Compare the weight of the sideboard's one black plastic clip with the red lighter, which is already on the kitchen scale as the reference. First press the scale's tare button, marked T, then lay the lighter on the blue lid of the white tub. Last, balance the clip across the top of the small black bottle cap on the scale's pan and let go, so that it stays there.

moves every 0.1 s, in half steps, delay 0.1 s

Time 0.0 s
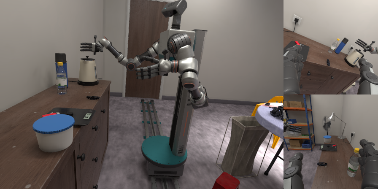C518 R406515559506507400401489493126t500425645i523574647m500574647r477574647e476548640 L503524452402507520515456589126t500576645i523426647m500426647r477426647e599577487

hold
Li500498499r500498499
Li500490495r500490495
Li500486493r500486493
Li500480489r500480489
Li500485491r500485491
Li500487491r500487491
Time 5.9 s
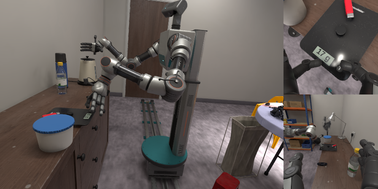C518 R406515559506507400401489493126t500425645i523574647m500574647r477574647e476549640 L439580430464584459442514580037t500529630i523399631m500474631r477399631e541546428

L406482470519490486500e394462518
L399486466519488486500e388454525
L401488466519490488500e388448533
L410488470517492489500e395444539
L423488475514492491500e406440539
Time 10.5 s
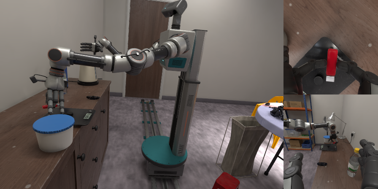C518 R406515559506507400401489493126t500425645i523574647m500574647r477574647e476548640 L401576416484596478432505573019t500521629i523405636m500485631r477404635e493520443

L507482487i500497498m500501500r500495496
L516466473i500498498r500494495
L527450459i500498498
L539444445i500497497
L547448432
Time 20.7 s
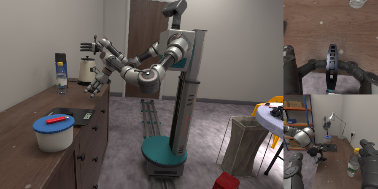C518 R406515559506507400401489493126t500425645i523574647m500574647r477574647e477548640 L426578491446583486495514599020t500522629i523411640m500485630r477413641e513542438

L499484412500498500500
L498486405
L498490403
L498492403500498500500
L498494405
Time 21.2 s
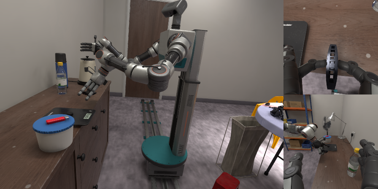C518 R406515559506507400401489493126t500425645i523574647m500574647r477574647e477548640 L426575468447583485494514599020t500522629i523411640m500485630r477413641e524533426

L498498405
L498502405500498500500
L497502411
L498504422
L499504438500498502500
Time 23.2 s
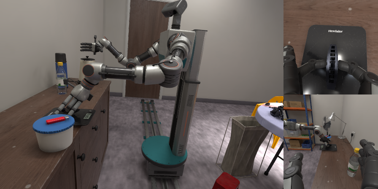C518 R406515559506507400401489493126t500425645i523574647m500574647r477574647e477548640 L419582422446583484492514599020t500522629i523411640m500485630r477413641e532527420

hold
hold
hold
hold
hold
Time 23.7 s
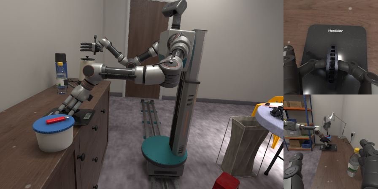C518 R406515559506507400401489493126t500425645i523574647m500574647r477574647e477548640 L419583422446583484491514599019t500522629i523411640m500485630r477413641e533527420

Lm500504499
Lt500498499i500499499m500502499
Lt500501500i500499500m500500499
Lm500499500
Lt500502500i500499499m500499500
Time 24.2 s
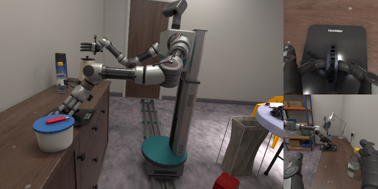C518 R406515559506507400401489493126t500425645i523574647m500574647r477574647e477548640 L419583422446583484491514599020t500522629i523412641m500484631r477413641e533527420

Lt500503500m500498500
Lt500505500m500496500
Lt500509501i500493495m500489500r500493495
Lt500506501i500490492r500490493
Lt500502500i500489492r500490492
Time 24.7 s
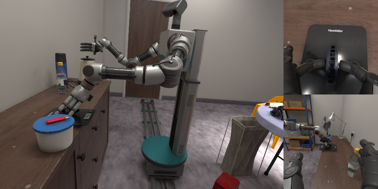C518 R406515559506507400401489493126t500425645i523574647m500574647r477574647e477548640 L419583422446583484491514599030t500527629i523410639m500479631r477412640e533527420

Li500492493r500491493
L502490500i500495496r500493494
L502476500i500498498
L508460500i500496496
L516446501i500497497
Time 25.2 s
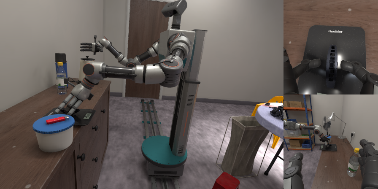C518 R406515559506507400401489493126t500425645i523574647m500574647r477574647e477548640 L419580422446583484491514599040t500530628i523400632m500472631r477399630e533526419

L536438504i500496497
L558436504
L573440503i500498498
L575442504
L571448505
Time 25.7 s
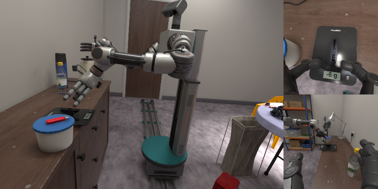C518 R406515559506507400401489493126t500425645i523574647m500574647r477574647e477548640 L431564423446582483491514599040t500529629i523397629m500472631r477398629e543513413

L562454505
L546466504
L530478502
L516490501
hold
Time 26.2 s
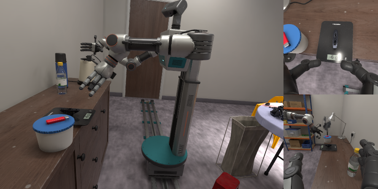C518 R406515559506507400401489493126t500425645i523574647m500574647r477574647e477548640 L446553424446582483491514599040t500529629i523398629m500472631r477398629e556496410

hold
L500500500
hold
hold
hold
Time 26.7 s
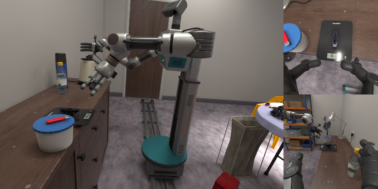C518 R406515559506507400401489493126t500425645i523574647m500574647r477574647e477548640 L447553424446583484491514599040t500529629i523398629m500472631r477398629e557495409

hold
hold
hold
hold
hold
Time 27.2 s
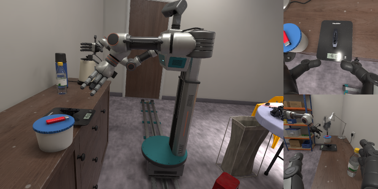C518 R406515559506507400401489493126t500425645i523574647m500574647r477574647e477548640 L447553424446583484491514599040t500529629i523398629m500472631r477398629e557495409

done
